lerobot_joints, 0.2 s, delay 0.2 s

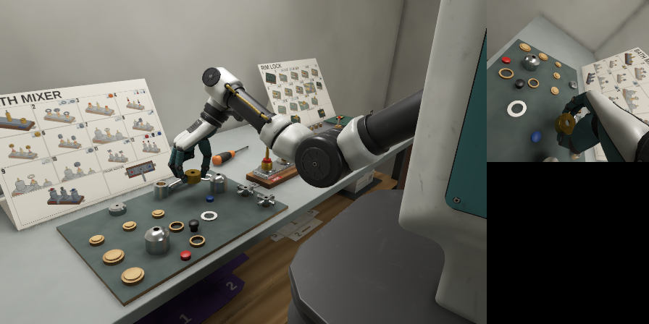R joints 45 -1 71 33 -97 -58, 600 -120 74, 0 0 -100, 38 92 0, 33, tips 15 22 124, 24 70 126, 6 70 125, -10 40 60, -21 40 54. Torso joints 352. Base. Camera 6 358 434, 61 -69 -39, -74 -67 2
{"j1.pos": 45.5, "j2.pos": -1.5, "j3.pos": 71.0, "j4.pos": 32.6, "j5.pos": -96.6, "j6.pos": -57.8, "grip.pos": 34, "thumb_x.pos": 15.3, "thumb_y.pos": 22.4, "thumb_z.pos": 124.4, "index_x.pos": 24.1, "index_y.pos": 70.1, "index_z.pos": 125.7, "middle_x.pos": 6.3, "middle_y.pos": 70.2, "middle_z.pos": 125.0, "ring_x.pos": -9.6, "ring_y.pos": 40.1, "ring_z.pos": 59.7, "little_x.pos": -21.2, "little_y.pos": 40.0, "little_z.pos": 54.0, "t1.pos": 352.1, "forward.pos": 0.0, "left.pos": 0.0, "turn_left.pos": 0.0}

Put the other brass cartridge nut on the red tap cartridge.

{"j1.pos": 44.3, "j2.pos": 10.3, "j3.pos": 81.3, "j4.pos": 44.2, "j5.pos": -104.8, "j6.pos": -52.8, "grip.pos": 19, "thumb_x.pos": 17.0, "thumb_y.pos": 40.4, "thumb_z.pos": 120.2, "index_x.pos": 22.4, "index_y.pos": 60.1, "index_z.pos": 123.5, "middle_x.pos": 6.3, "middle_y.pos": 62.3, "middle_z.pos": 123.0, "ring_x.pos": -10.0, "ring_y.pos": 41.4, "ring_z.pos": 57.0, "little_x.pos": -21.2, "little_y.pos": 41.0, "little_z.pos": 52.0, "t1.pos": 352.1, "forward.pos": 0.0, "left.pos": -0.1, "turn_left.pos": 0.0}
